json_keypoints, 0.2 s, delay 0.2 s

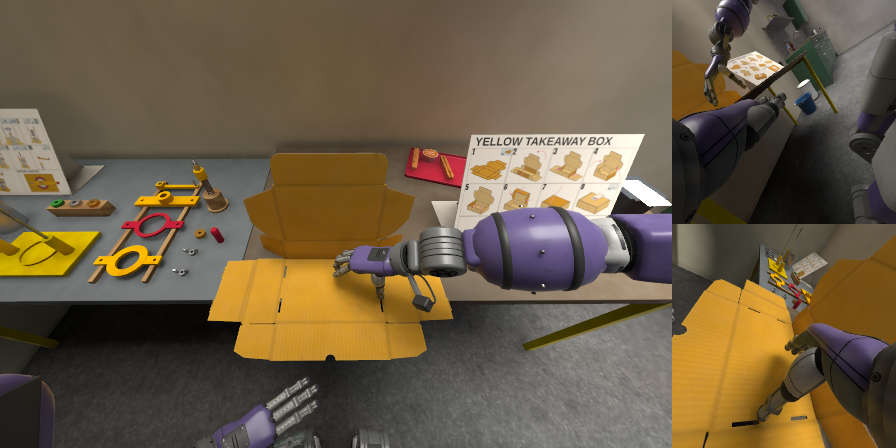R 397 -61 823, 4 8 -100, 42 90 9, 96, tips 22 -7 125, 21 107 124, 4 109 126, -13 109 121. L 145 113 679, 21 -35 -91, -46 79 -41, 29, tips 55 -104 74, 26 -143 97, 4 -153 102, -18 -145 97. Base. Head -1 50. Camera 160 -1 1319, 65 -1 -76, -1 -100 0
{"right": {"points": [392.8, -70.9, 942.3, 372.5, -113.4, 817.6, 421.6, -8.9, 827.9], "thumb": [21.8, -7.4, 124.7], "index": [21.2, 106.9, 123.8], "middle": [3.9, 109.2, 125.5], "ring": [-12.8, 108.9, 120.8]}, "left": {"points": [119.2, 154.9, 788.4, 133.4, 132.9, 668.7, 156.3, 93.9, 688.8], "thumb": [55.4, -103.8, 74.1], "index": [26.5, -143.2, 96.7], "middle": [3.9, -153.3, 102.0], "ring": [-17.6, -144.6, 97.4]}, "base": [0.0, 0.0, 0.000], "head": [-0.013, 0.870]}

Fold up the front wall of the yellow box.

{"right": {"points": [405.2, -62.7, 929.4, 389.6, -110.8, 806.0, 425.0, -0.6, 813.1], "thumb": [15.5, -12.4, 123.0], "index": [21.3, 105.9, 124.4], "middle": [3.7, 106.7, 124.8], "ring": [-12.8, 107.0, 121.3]}, "left": {"points": [147.2, 139.3, 788.4, 161.9, 117.7, 668.7, 185.9, 79.3, 688.9], "thumb": [56.1, -104.2, 74.2], "ring": [-17.7, -144.4, 97.5]}, "base": [-0.1, 0.1, 0.000]}
